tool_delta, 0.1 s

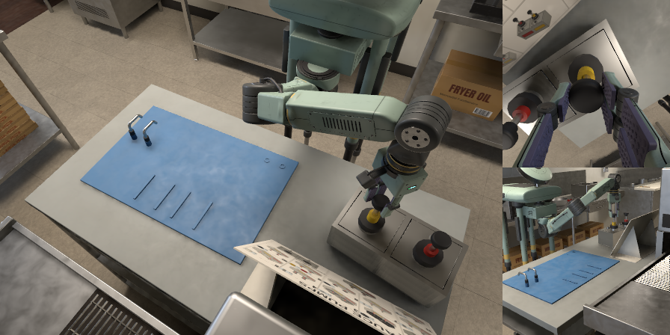R 250 648 367, -1 100 0, -33 0 94, 35. Base. Camera 1774, -4 81 59, 100 5 0

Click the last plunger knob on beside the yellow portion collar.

R501501514500500500525 B500500500
